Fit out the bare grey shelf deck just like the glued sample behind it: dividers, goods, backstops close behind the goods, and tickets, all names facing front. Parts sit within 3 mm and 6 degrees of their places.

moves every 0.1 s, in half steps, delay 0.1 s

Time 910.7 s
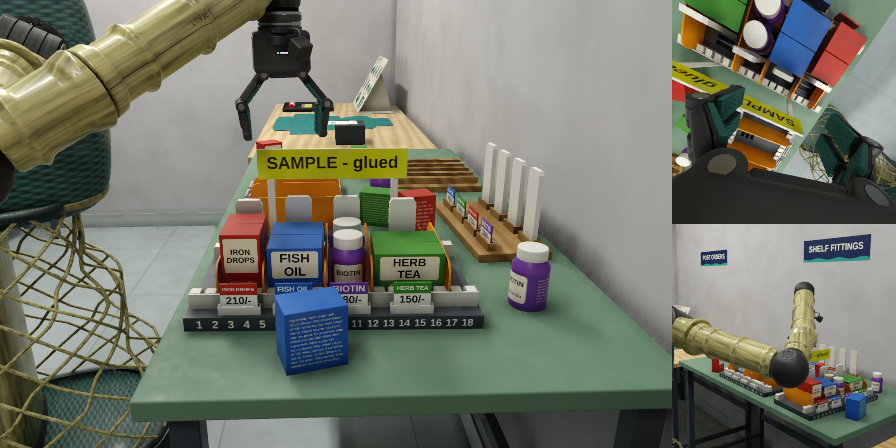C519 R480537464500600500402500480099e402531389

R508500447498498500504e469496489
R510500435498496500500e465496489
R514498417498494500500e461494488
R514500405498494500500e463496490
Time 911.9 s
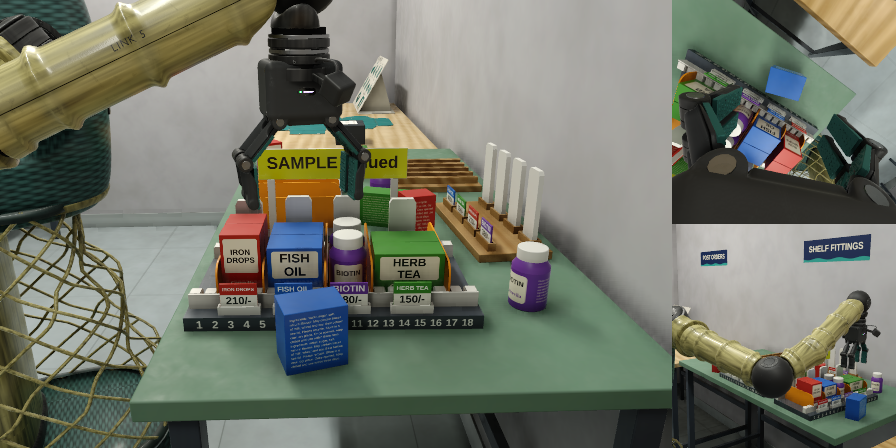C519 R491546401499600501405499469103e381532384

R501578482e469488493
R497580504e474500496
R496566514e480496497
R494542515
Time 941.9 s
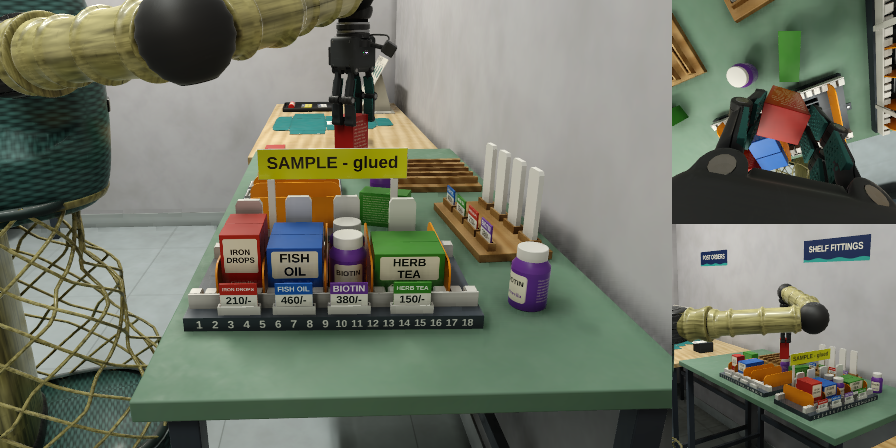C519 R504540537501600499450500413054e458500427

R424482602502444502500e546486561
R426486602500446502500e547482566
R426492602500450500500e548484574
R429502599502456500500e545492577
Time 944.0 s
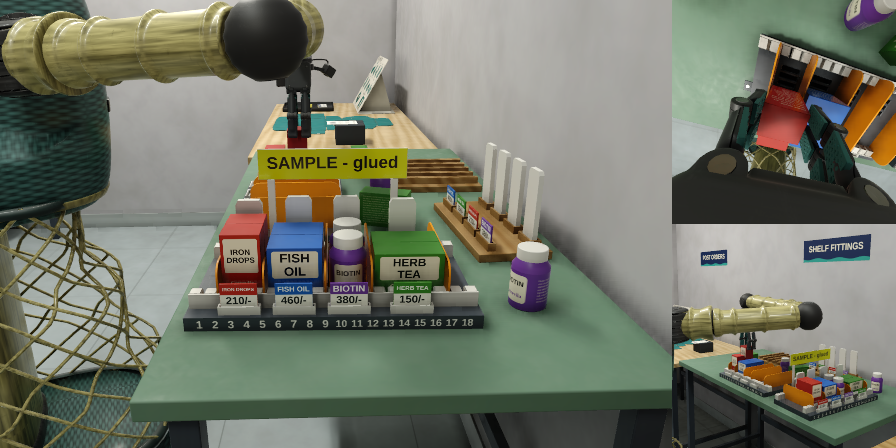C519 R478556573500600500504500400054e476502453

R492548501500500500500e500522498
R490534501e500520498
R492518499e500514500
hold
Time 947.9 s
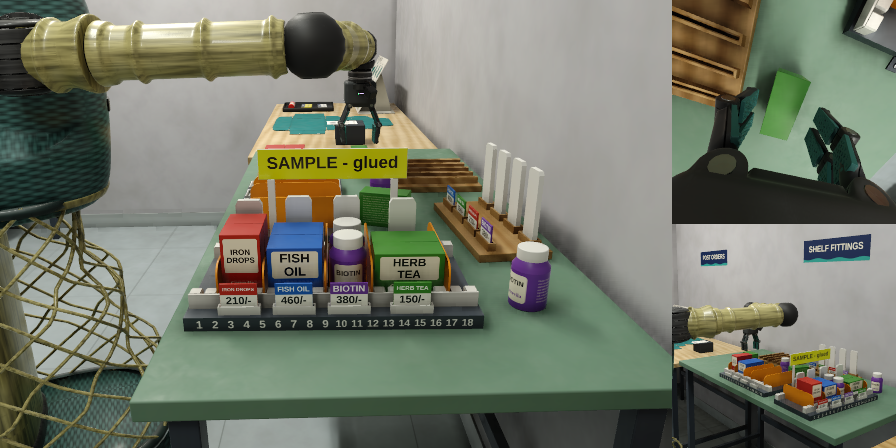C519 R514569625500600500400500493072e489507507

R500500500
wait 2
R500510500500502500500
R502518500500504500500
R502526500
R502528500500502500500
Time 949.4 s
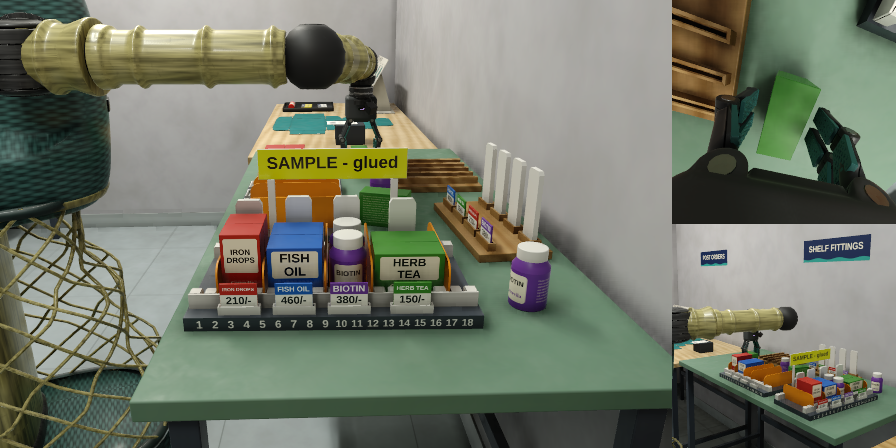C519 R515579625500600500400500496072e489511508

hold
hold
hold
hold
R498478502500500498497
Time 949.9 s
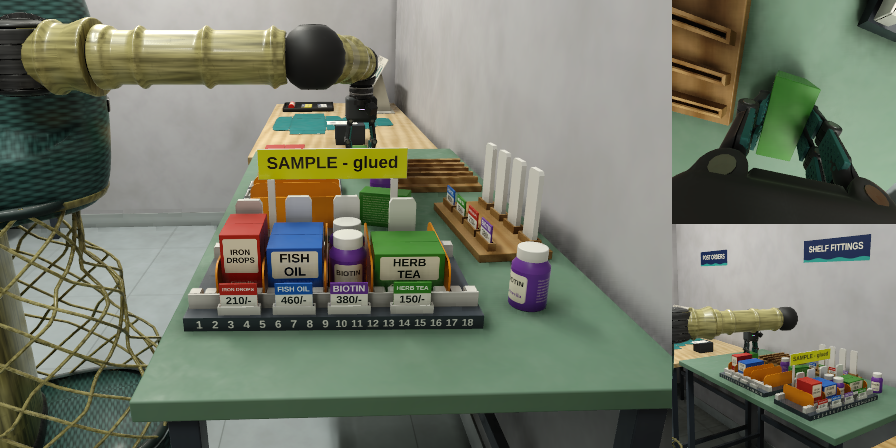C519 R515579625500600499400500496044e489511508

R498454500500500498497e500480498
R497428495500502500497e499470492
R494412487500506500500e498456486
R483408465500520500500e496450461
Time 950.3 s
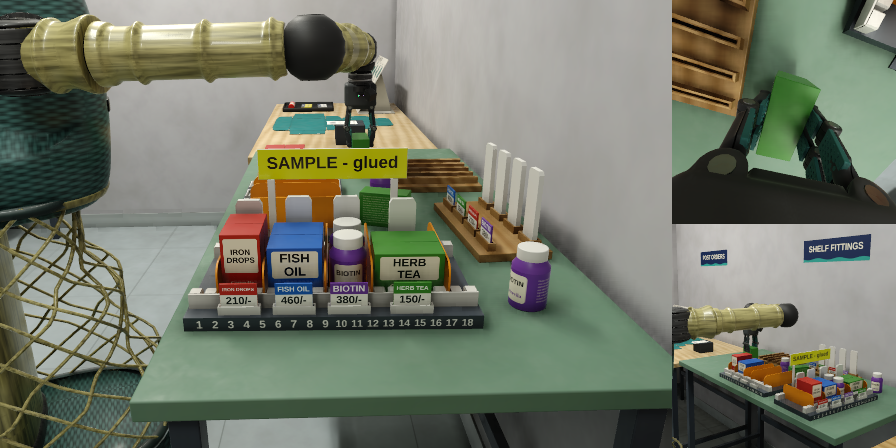C519 R514565623501600500400501498044e489505506

R473418439498538500500e493456438
R467434422498558502500e491468426
R466454418500570502500e488476419
R466466418500576502500e484480415
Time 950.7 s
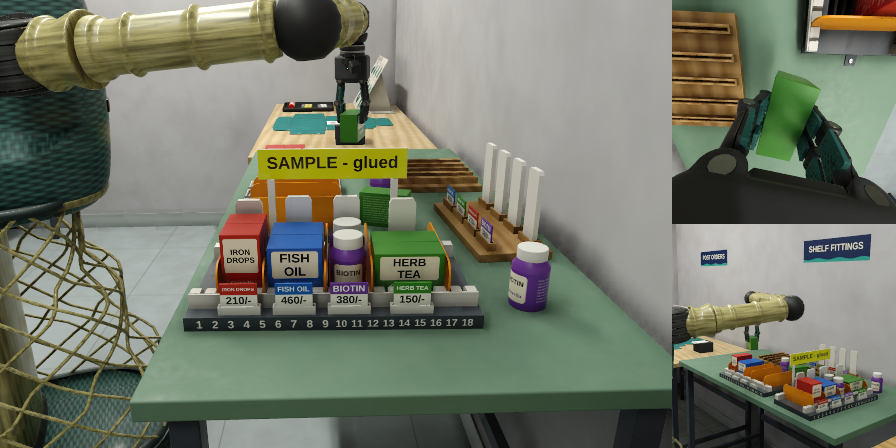C519 R508552611501600499405501530044e488498495

R464472418500578502500e482484418
R462478416498580502500e478484416
R462482414498580502500e474488413
R462484414500578502500e470490413
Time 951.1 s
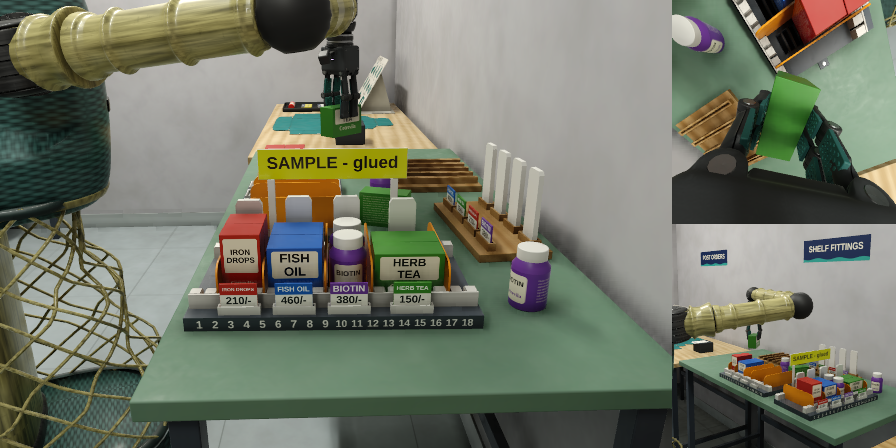C519 R501546593501600500437501578044e484494476

R462488416500578502500e468490416
R462488416498578502500e466492418
R462490416498578502500e462496416
R462490414500578502500e458498417
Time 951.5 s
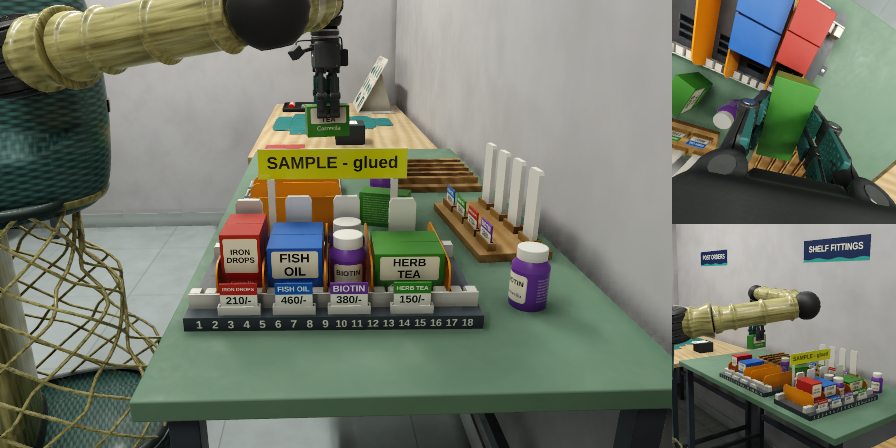C519 R492543574501600499490501600044e476492457

R463490412500578502500e453496418
R462492414500578502500e451500422
R462492414498580502500e447504419
R462494414498578502500e443508419
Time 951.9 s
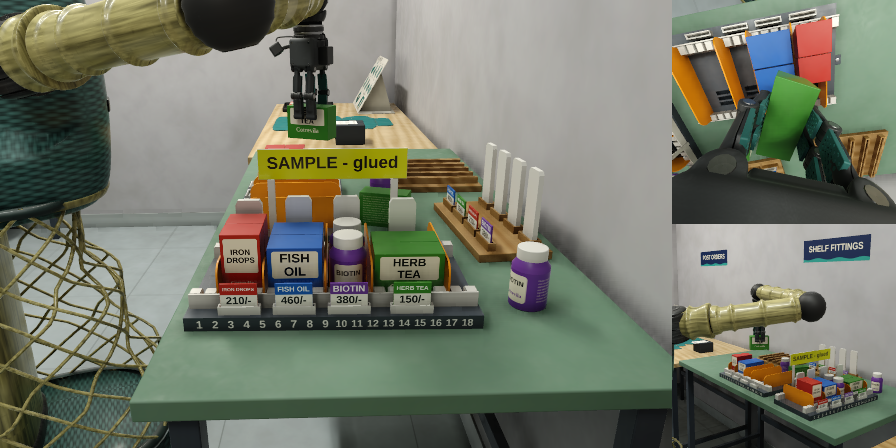C519 R483541553501600500554500584044e463492435

R462496414500578502500e439510422
R462500414500578500500e434514424
R461504411498578500500e430522423
R459510407500576502500
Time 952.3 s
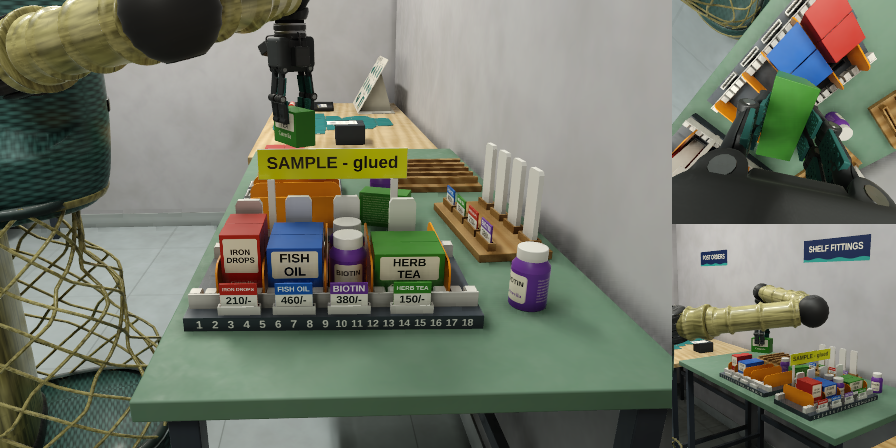C519 R476541537501600500588499547044e453494422

R459520407500568502500
R464538418498548502500
R473552437498526500500
R485554465500512500500
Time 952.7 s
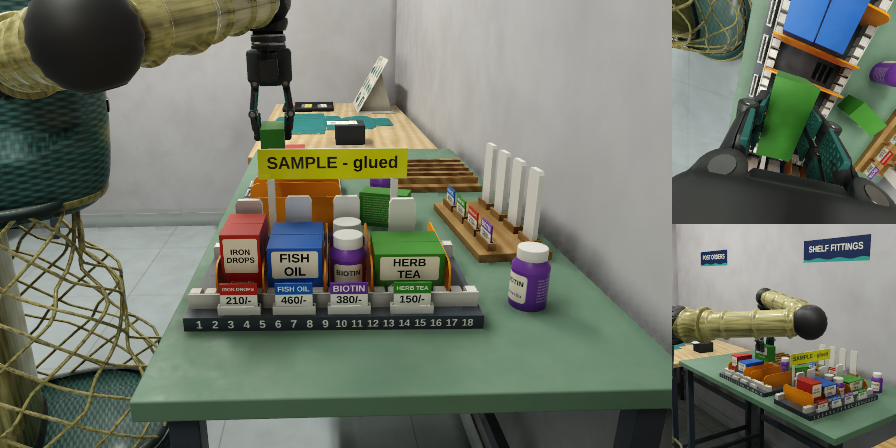C519 R468547518500600500600500506044e435501405

R494546487
R498528500
R500512502
hold
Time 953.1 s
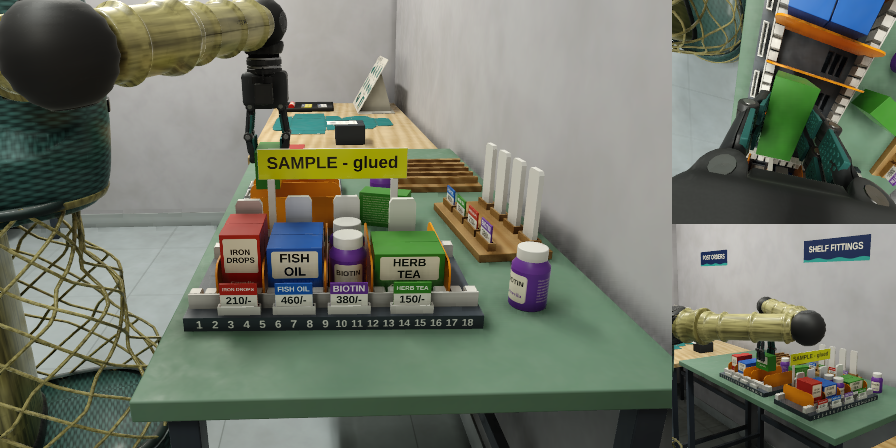C519 R467555515500600500600500503044e429504401

hold
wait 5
R500498502
hold
hold
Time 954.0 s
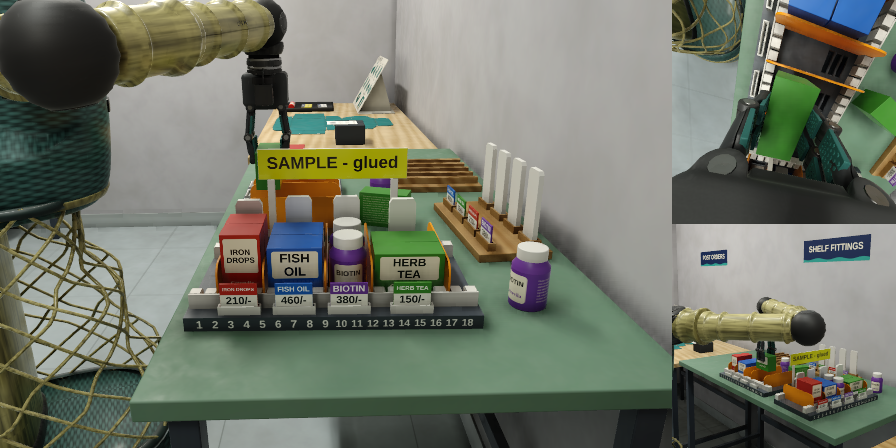C519 R467555515500600500600500503044e429504401

R498500502
hold
R497508506498500500500
R495518507
R497534506498500500500
R498548502
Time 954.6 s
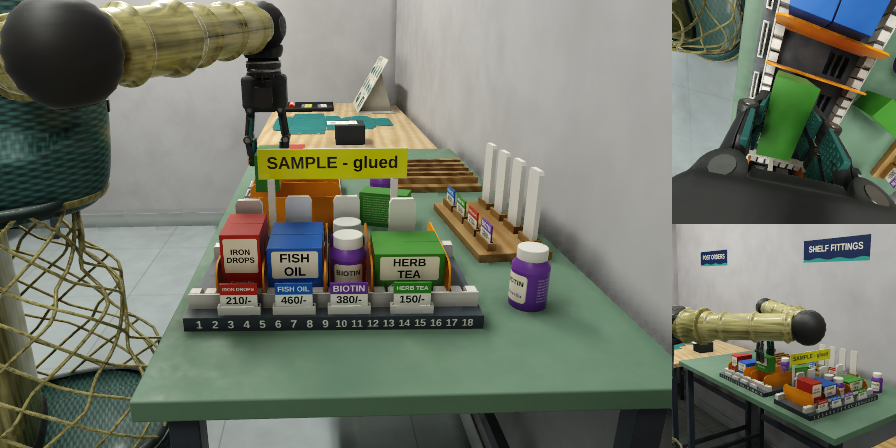C519 R466557516500600499600500503044e430504402

R498558502
R496558499500500500500
R492550501
R490536501
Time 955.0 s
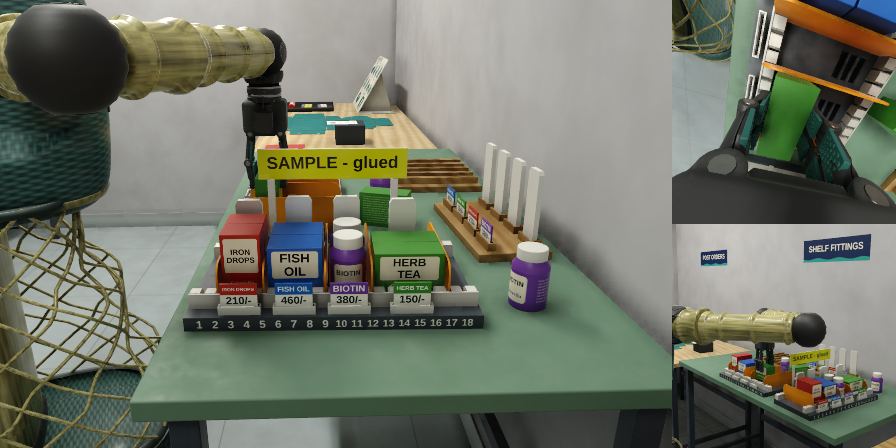C519 R466569516500600498600500503044e431506402

R492520501
hold
hold
hold
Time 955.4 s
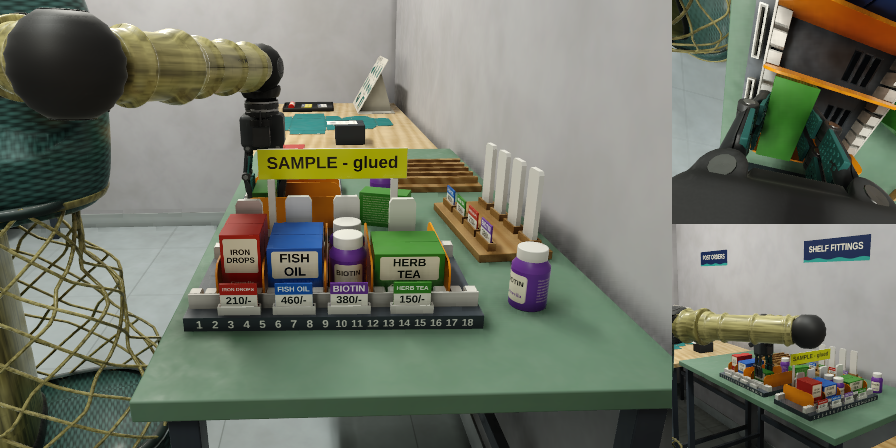C519 R464574516500600499600500503044e430507402

R498500500500500500510
R498500500500500500508
hold
hold
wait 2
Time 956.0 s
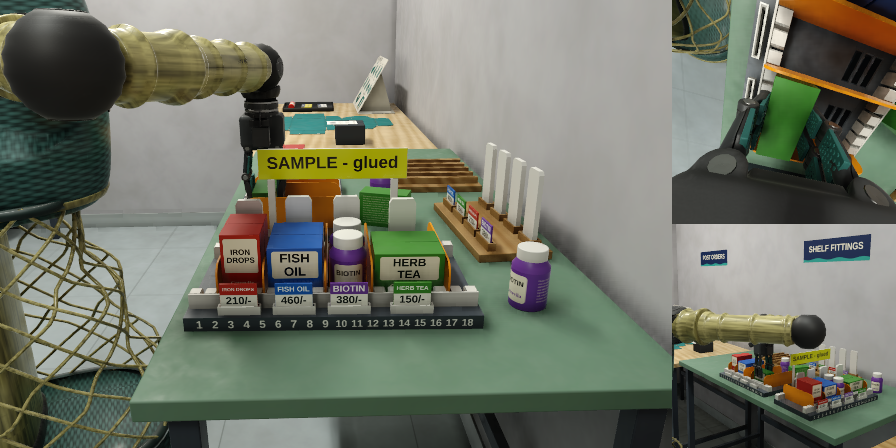C519 R464574516500600499600500503044e430507401

hold
hold
R500498502
hold
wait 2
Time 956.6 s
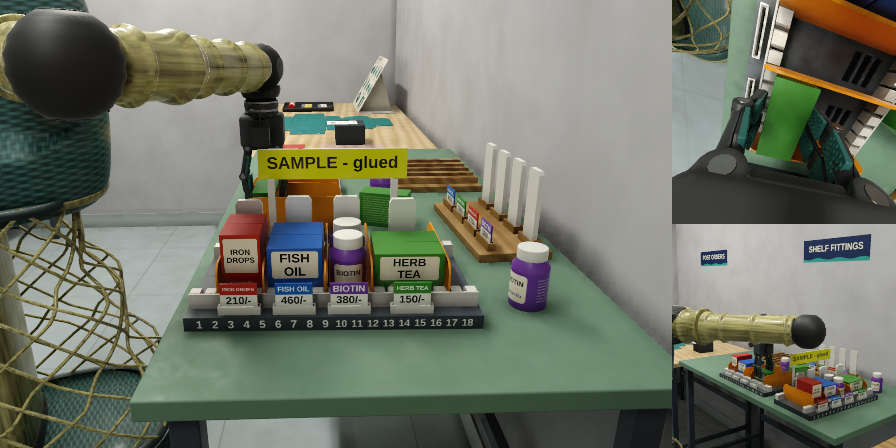C519 R464574516500600499600500503052e430507401

R500480500
R502462502
R508450503
R520452503500502500500
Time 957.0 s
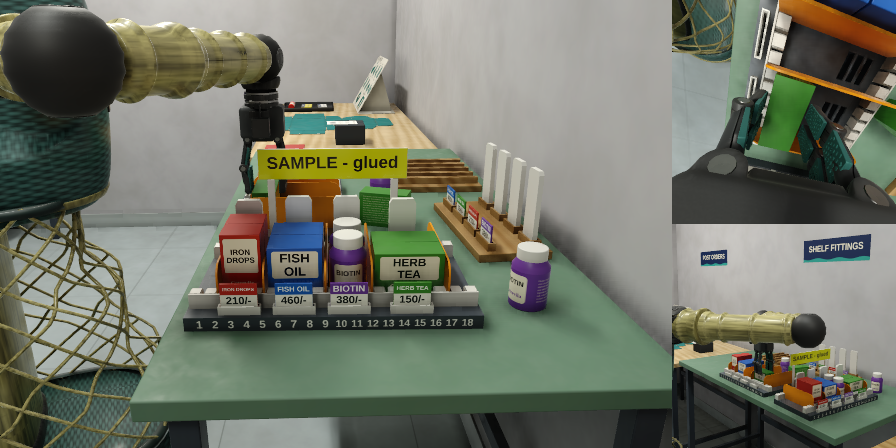C519 R464569516500600499600500503052e430507401

R548464505500506502500e520494513
R577478509500512502508e535496523
R603492513500518500500
R613500513500522498536
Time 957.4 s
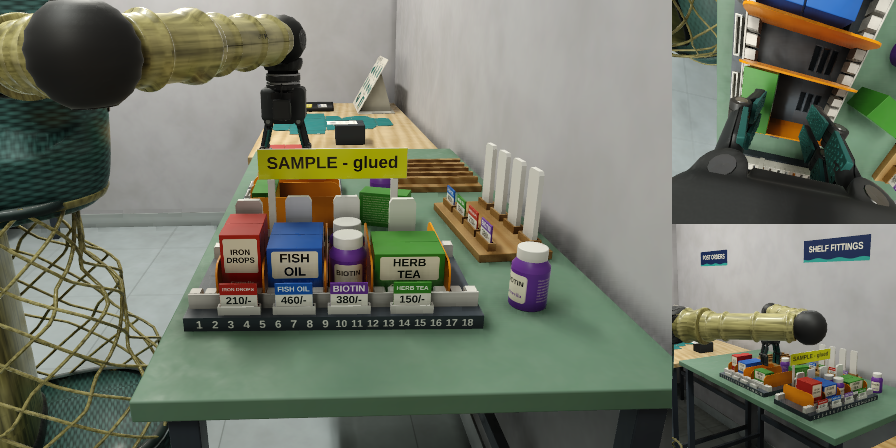C519 R477562517499600499600501497060e434505404

R615504513500524498500
R619506514500524498540
R618510511500522500500e550494546
R612512510500520498500e548502545
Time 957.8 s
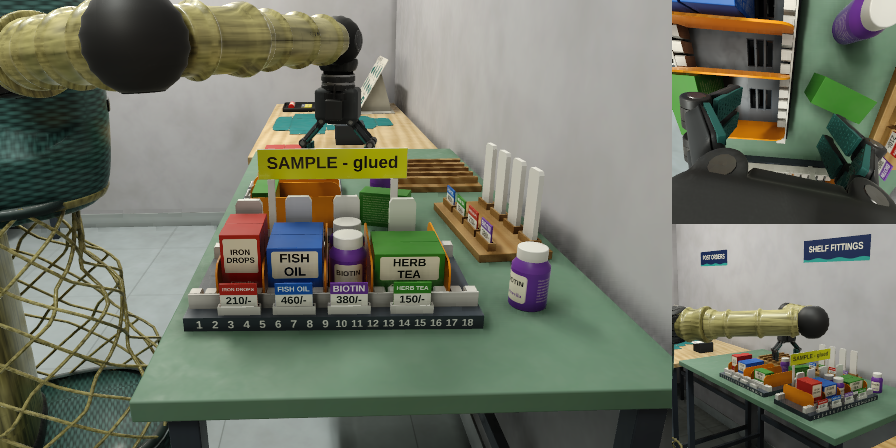C519 R503563520499600499598501479110e445502413

R594520510500516498500
R572526509501510496500
R540534506499506496500
R516534502
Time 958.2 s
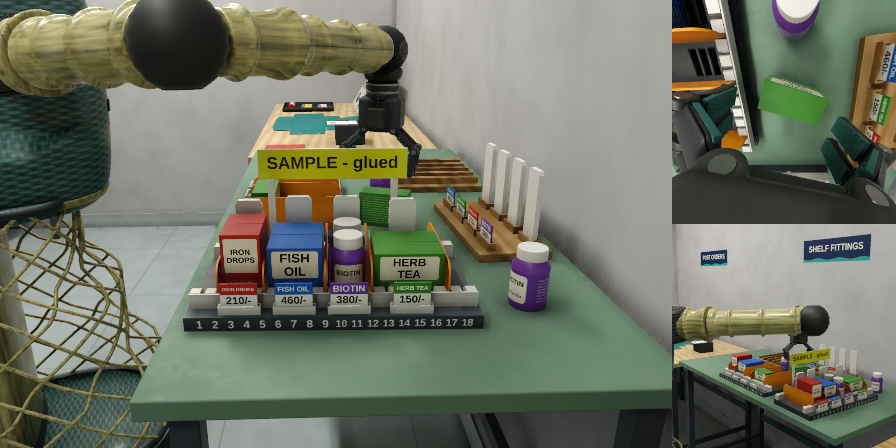C519 R521568521499600499595501469111e454502422

R504524501
R500510500
hold
hold
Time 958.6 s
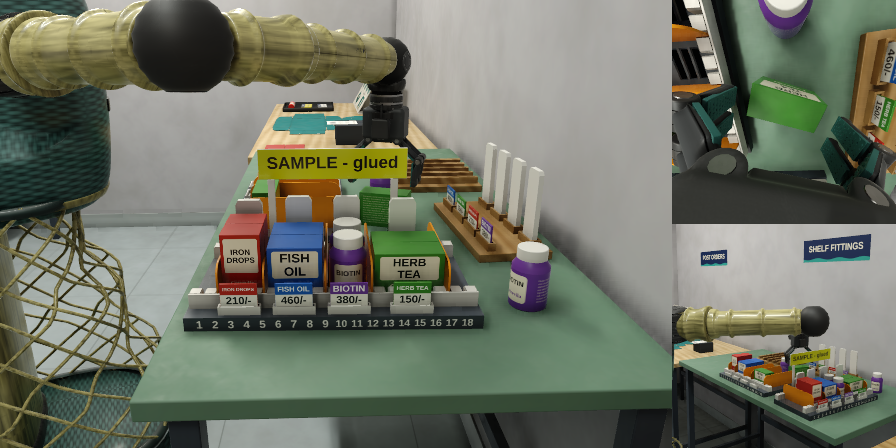C519 R523572521500600499595500469112e455503423

hold
R500518500
R500532498502500500500
R500526500
R500508500
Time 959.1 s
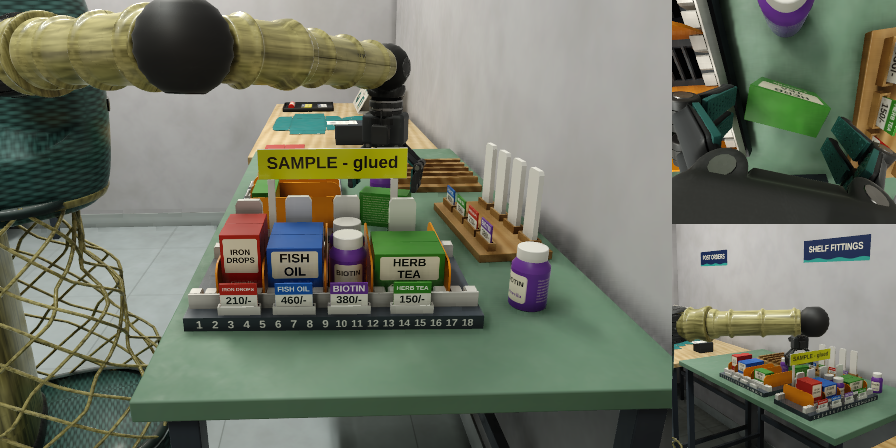C519 R523577521499600500595500469111e455504423

hold
R498498502500500500481
hold
R500500500
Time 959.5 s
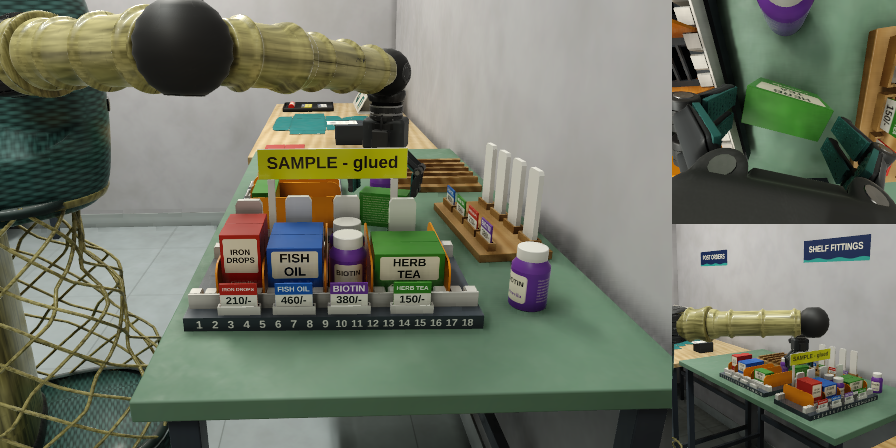C519 R523577521500600500595500469108e455504423

hold
hold
hold
R500480502e498504498
R498456502500498500500
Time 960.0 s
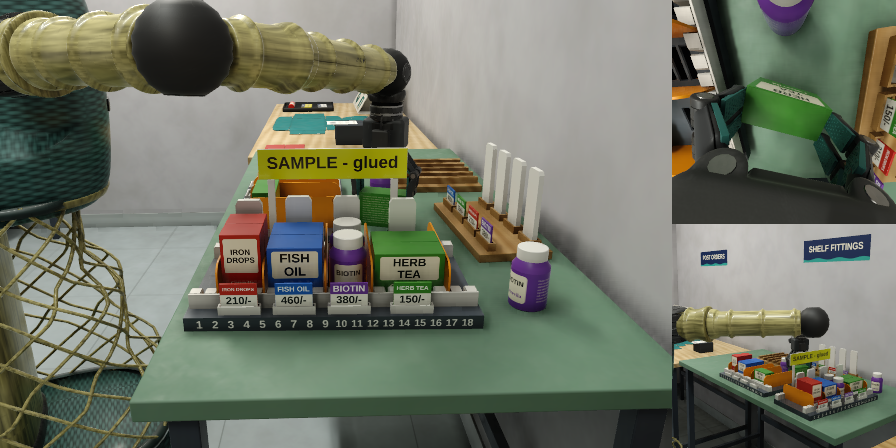C519 R523577521500600500595500469095e455504423

R494430501500492500500
R488416500500484500500
R478426499498466500500
R468444497498446500500
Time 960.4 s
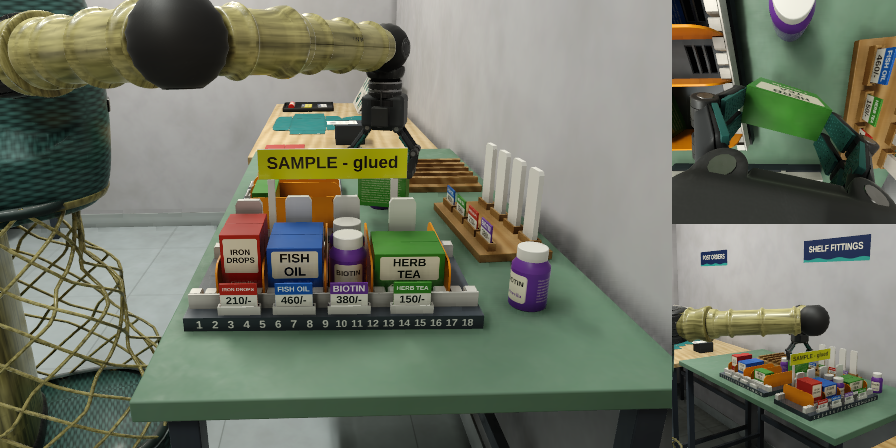C519 R522564521500600500597500475095e454501421

R458456496500432500500e482496483
R448460494500426502500e479502479
R442464494500422502500e477504476
R440468495500420500500
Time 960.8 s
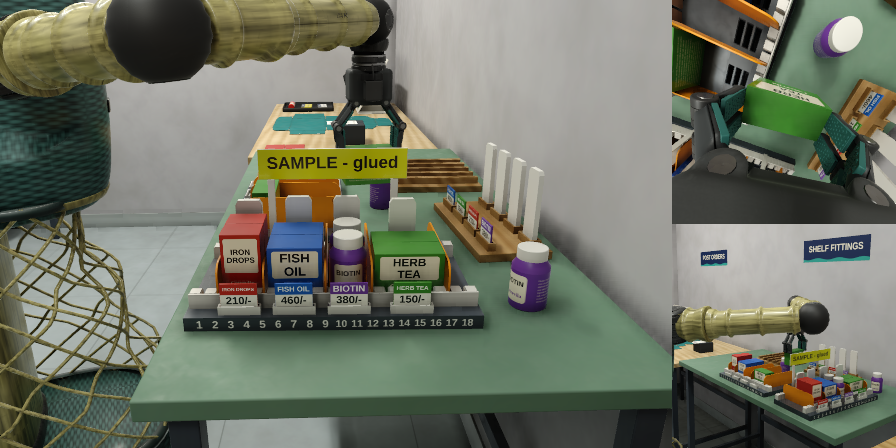C519 R513554520500600500597500522095e449500417

R438474495500422500500
R436478493498422502500
R436480493498420502500
R436484495500422502500
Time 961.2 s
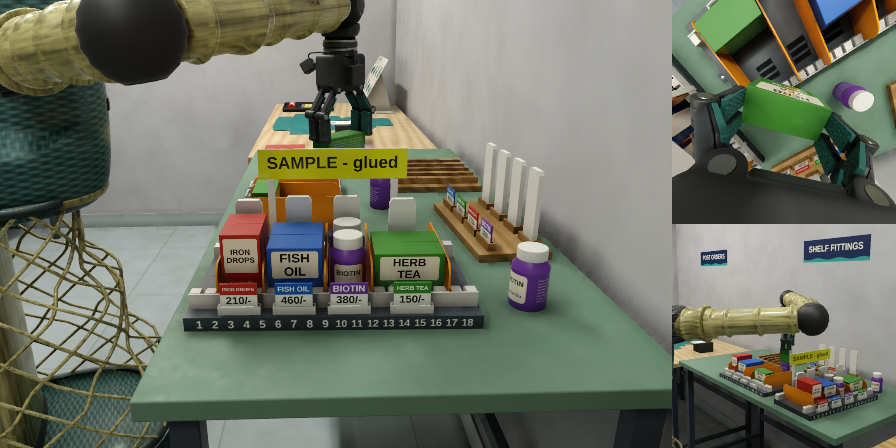C519 R500548518500600500568500573095e444499412

R436490493500424502500e473514476
R438496493500428502500
R444510494500442502500
R454522495500458500500
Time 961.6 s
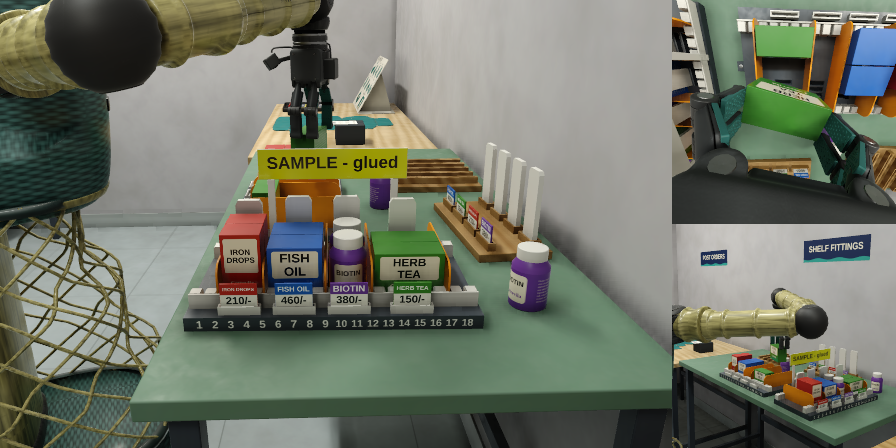C519 R485545516500600500511500599095e436501406

R472536498500478500500
R488540500500492502500
R496528501
R500510502
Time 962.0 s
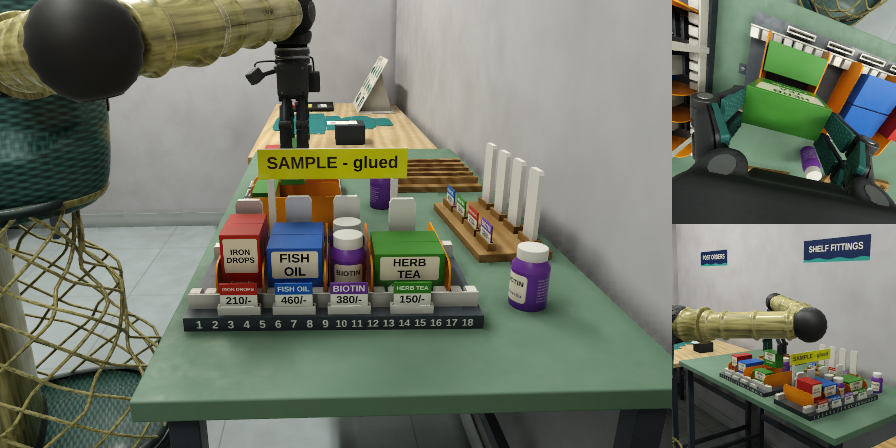C519 R479552516500600500496500600095e434503405

hold
R498500500
hold
hold
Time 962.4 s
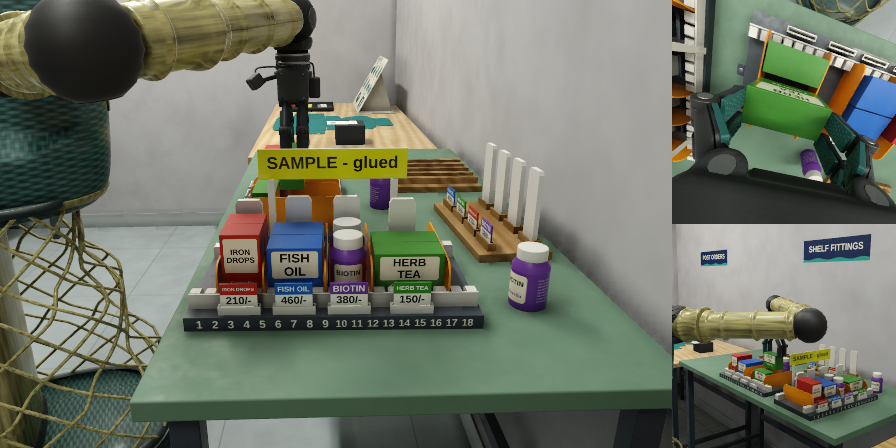C519 R479554516500600500496500600095e434503404

R500498502
hold
R500502502
R500514500
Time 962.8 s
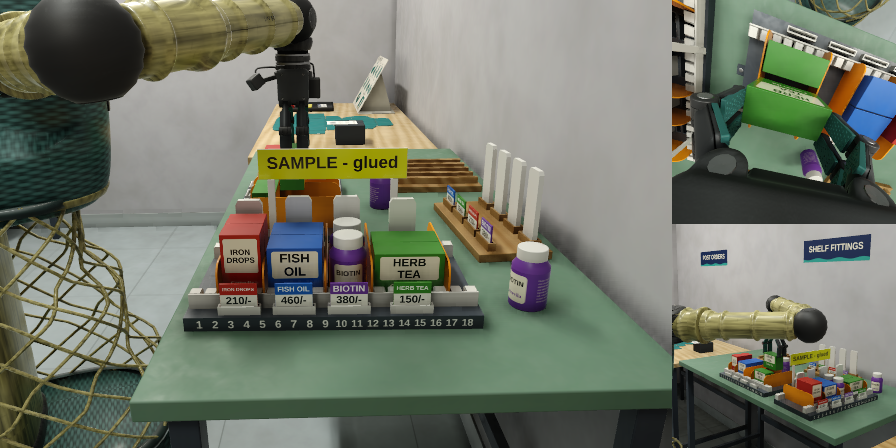C519 R479554516500600500496500600095e434503405

R500530500500500498500
R500546500
R498554502
R496552501
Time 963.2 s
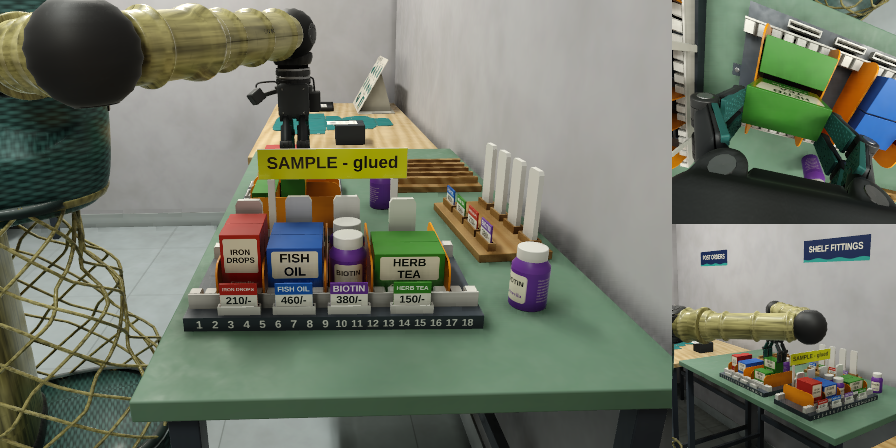C519 R480562516500600500496500600095e434504404

R494544501
R490534499
R490524499
R494512501
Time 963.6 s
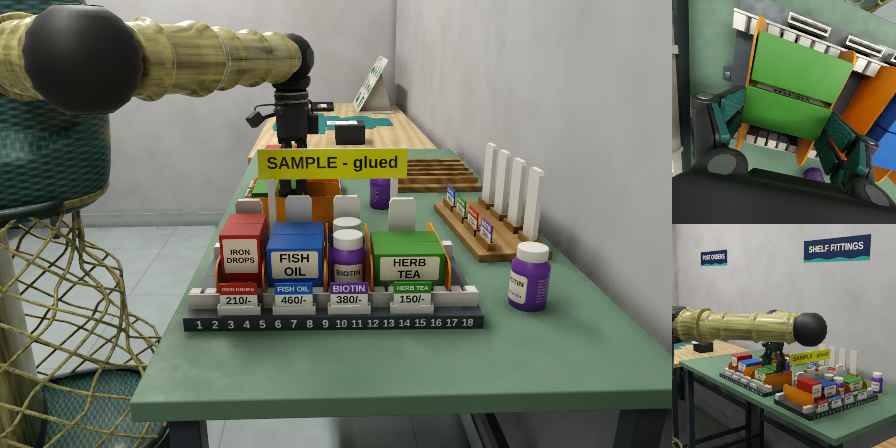C519 R478571515500600500496500600095e433507404

hold
hold
hold
R500500500500500500508
hold
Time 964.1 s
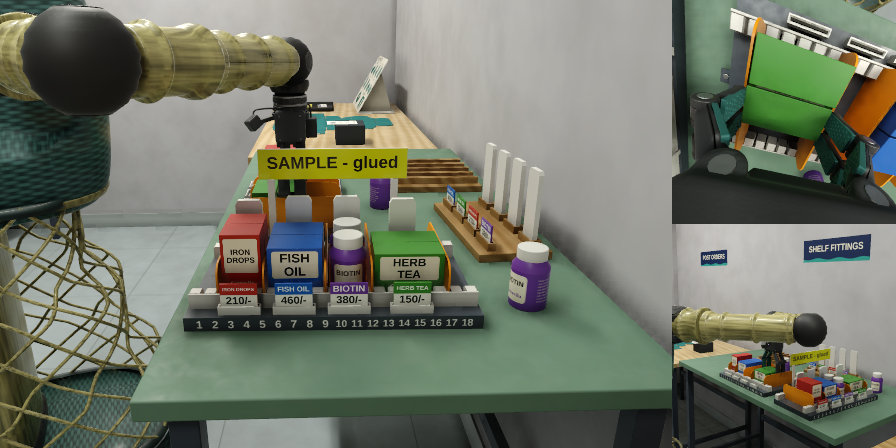C519 R478572516500600500496500600095e433507404

hold
hold
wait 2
R500478502
R498452502
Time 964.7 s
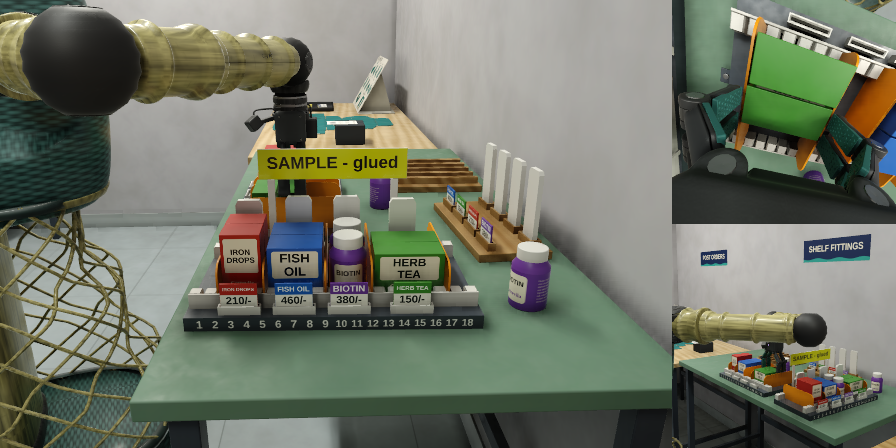C519 R478572515500600500496500600103e433506404

R498422502e500490502
R500402500498498500500e502490500
R514394490498494500500
R530398476500486502500
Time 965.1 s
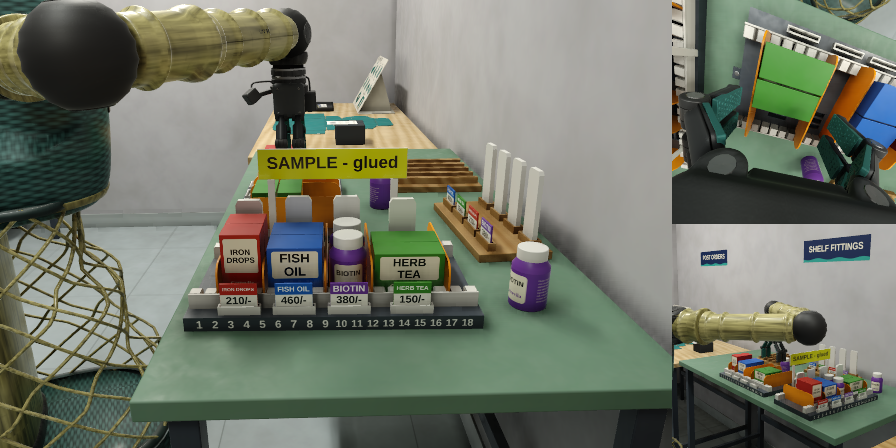C519 R478557515501600500496500600103e433505404

R551418455500472502500
R570440436500460500497
R584464423498450500500
R591484418498444500491
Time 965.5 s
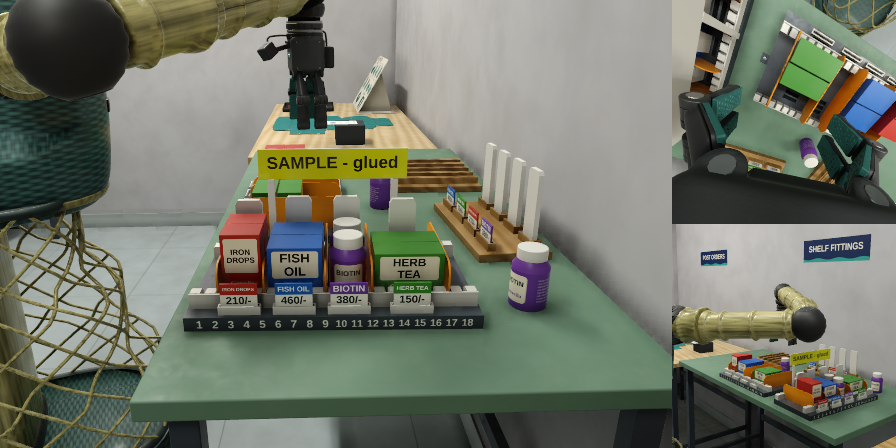C519 R488539506500600500477500597103e430502402

R595496417498442500500
R595498415498442500490
R593500415498442498500
R595500415498440498491
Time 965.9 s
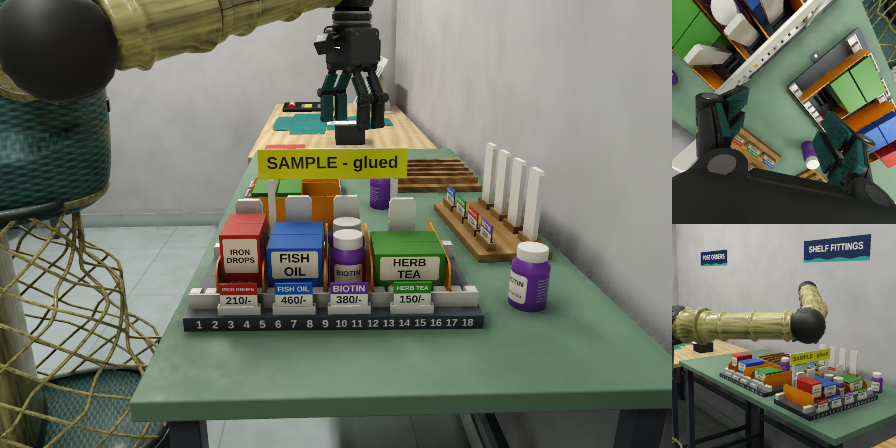C519 R508537488499600500438499579085e429502401

R593500417498442498500e517502511
R595500415498442498493e520502513
R595502415498442498500e522498515
R595500417498442498500e527494520
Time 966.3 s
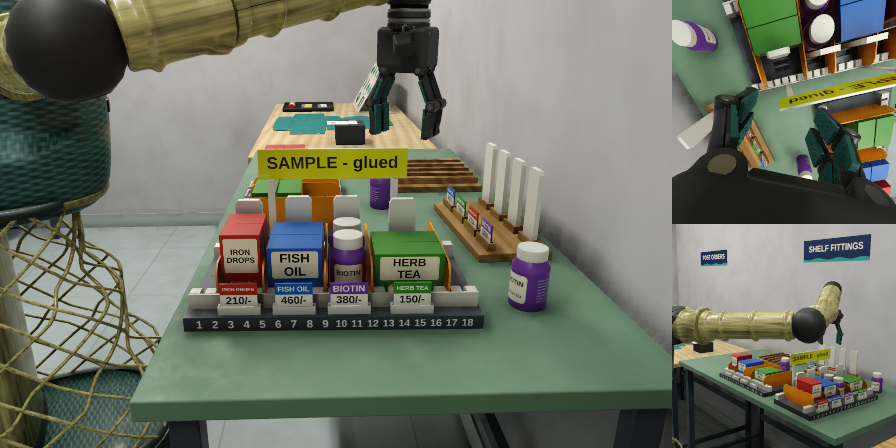C519 R529537470499600501410499544070e432503403

R595498417496442497500
R595500419497440495500
R593508421499442496500
R588520422498448498500
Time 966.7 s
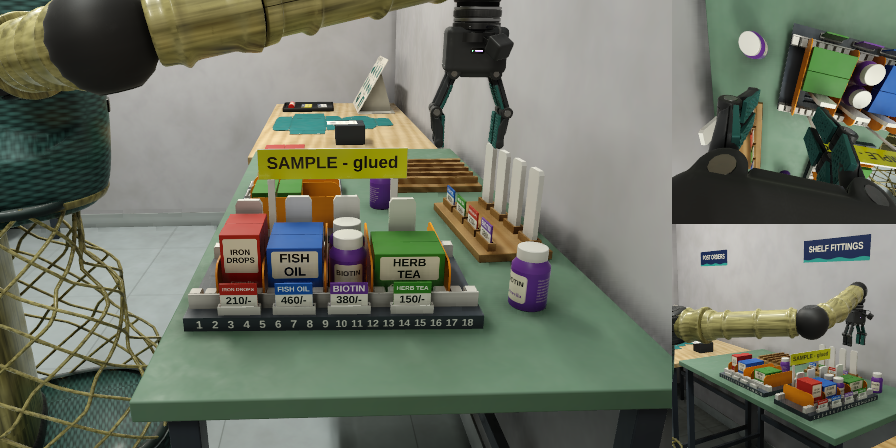C519 R550537451499600500400499502070e439500408

R576540434496460497500e543508537
R560562452497474495500e532516527
R534582473497486495500e516522513
R516586490e509522505
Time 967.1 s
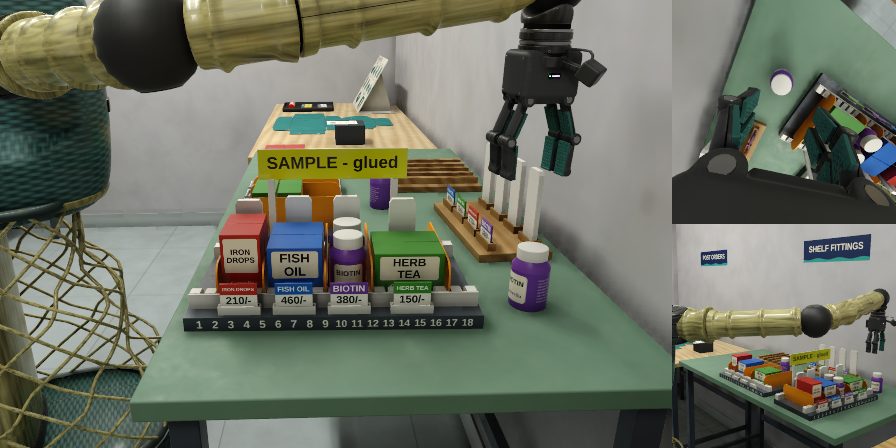C519 R566545436499600501404499472070e448500416

R502576500e500526498
R497552506498500498500
R495526507
hold
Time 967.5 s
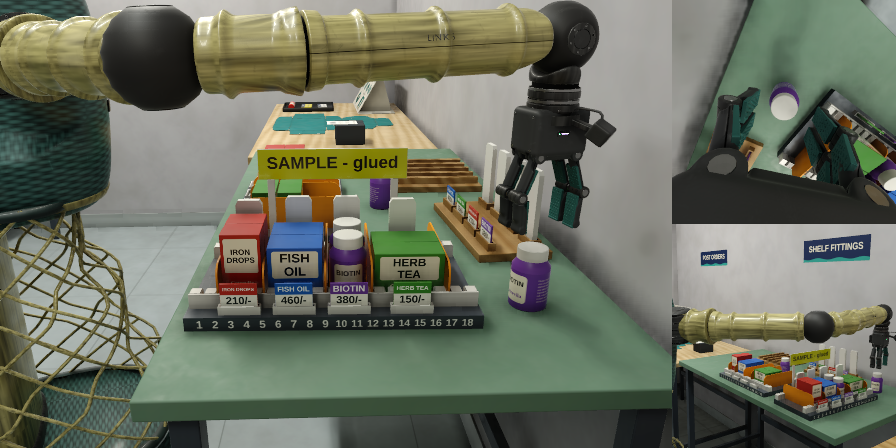C519 R569562433500600500405500470070e448504416

R497498510
hold
hold
hold
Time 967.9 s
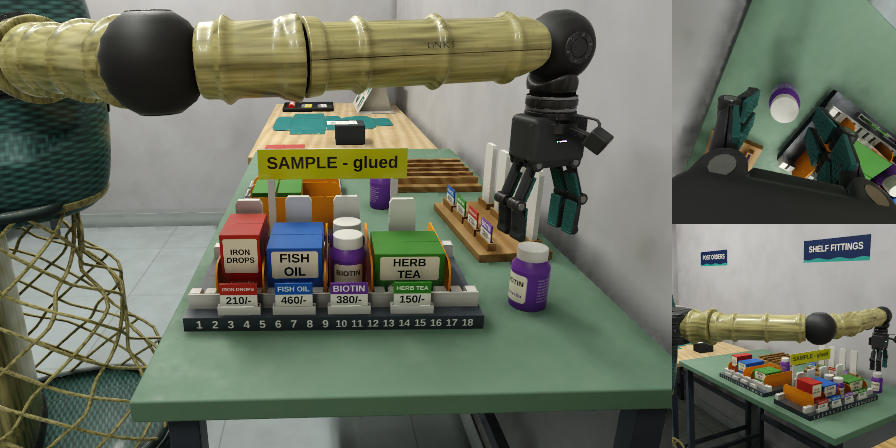C519 R569563434500600500405500470070e448504416

hold
hold
hold
hold
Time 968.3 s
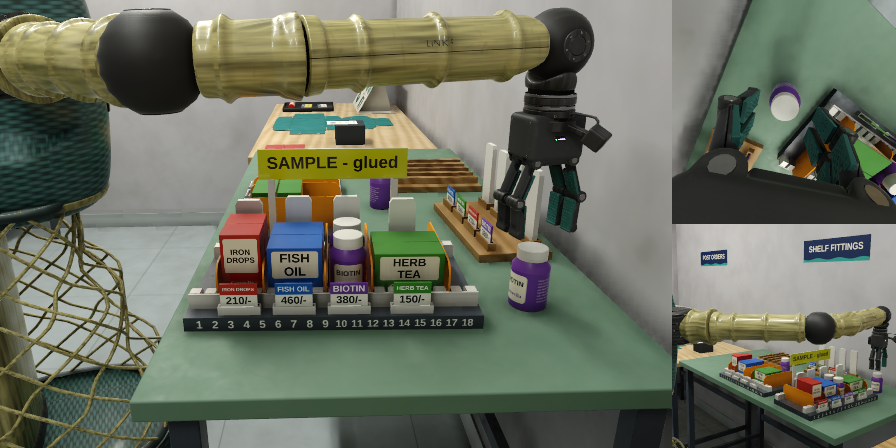C519 R568562434501600499405500470070e448504415

hold
R498504500
hold
hold
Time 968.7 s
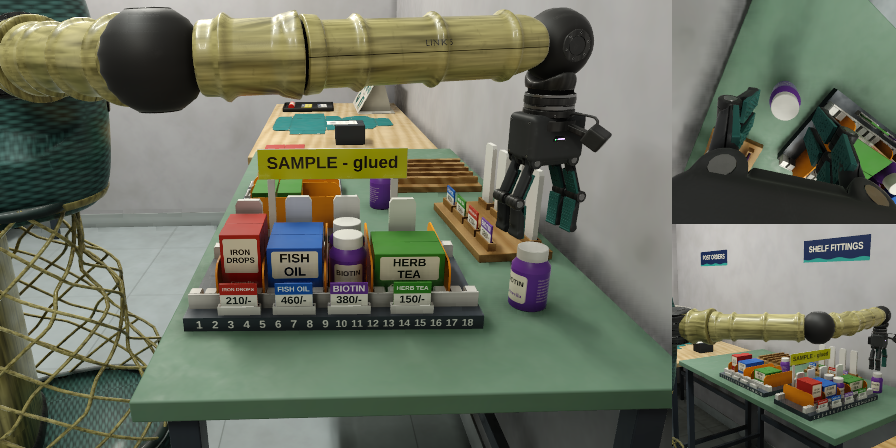C519 R568563434501600499405500470070e448504416

hold
R500516498
R501530496
R500538498
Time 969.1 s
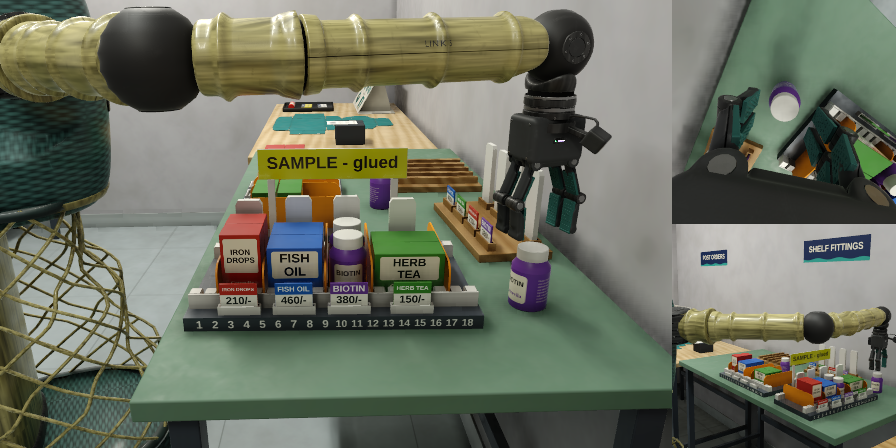C519 R568564434500600499405500470070e448505416

R498538500
R498526500
hold
R498502502
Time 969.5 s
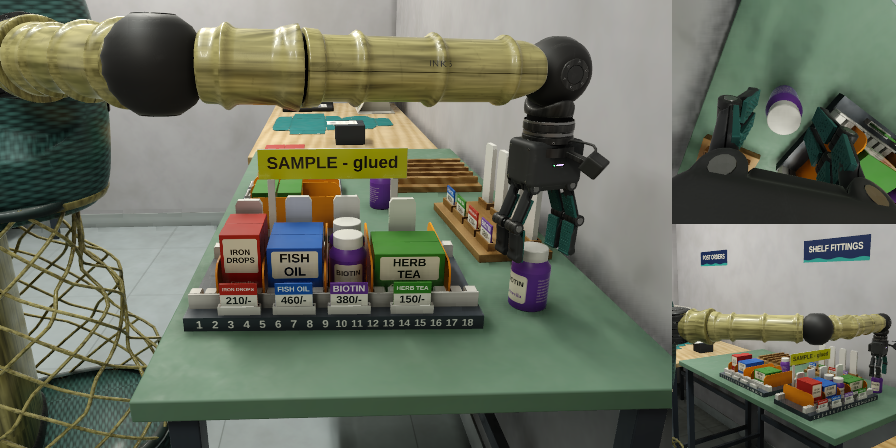C519 R569571433500600499405500470070e448506416

R497500504500500500467
hold
hold
hold
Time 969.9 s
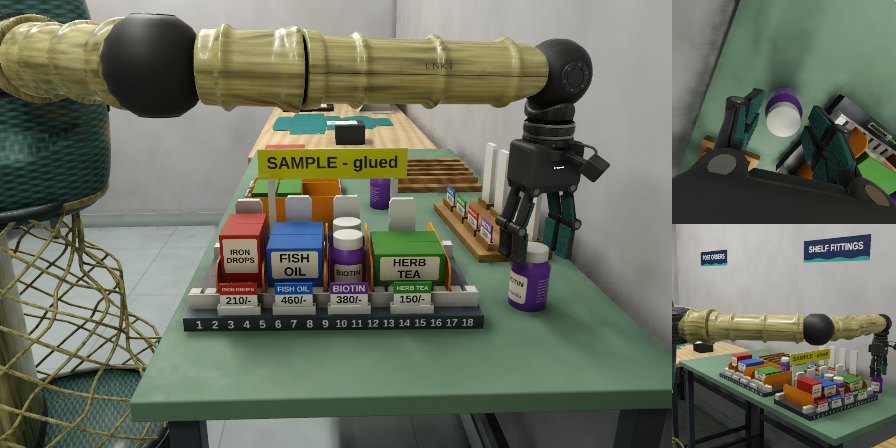C519 R569571433500600500405500470049e448506416

hold
hold
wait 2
R497498504
R497496504
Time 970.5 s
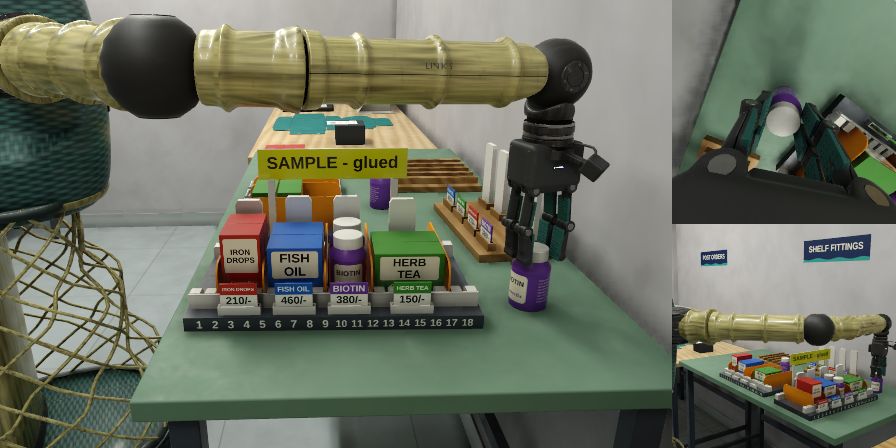C519 R569571433500600500405500470040e448506416

hold
R497498504
hold
R497496504
R497478504
